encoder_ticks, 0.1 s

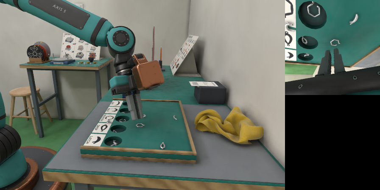R joints -16 -3 118 -28 51 68, 649 88 62, 36 -27 -89, 60 80 0, 8. Camera 870 -389 303, -37 87 -32, 92 40 1
1862,2010,3395,1734,2632,2822,8

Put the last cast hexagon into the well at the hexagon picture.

1862,2019,3409,1725,2612,2835,9
